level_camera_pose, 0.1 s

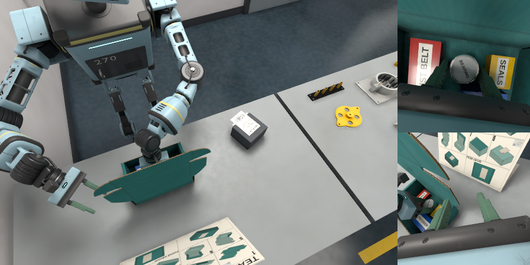R -321 712 157, 77 56 -31, -38 0 -93, 52. L -155 883 288, 12 92 -37, -95 0 -30, 58. Base. Camera 906, 0 87 50, 100 0 0
R420678289577556469462500407052 L461721322512592463405500470058 B500500500

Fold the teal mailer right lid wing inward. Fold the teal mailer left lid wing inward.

L461719322512592463405500470058
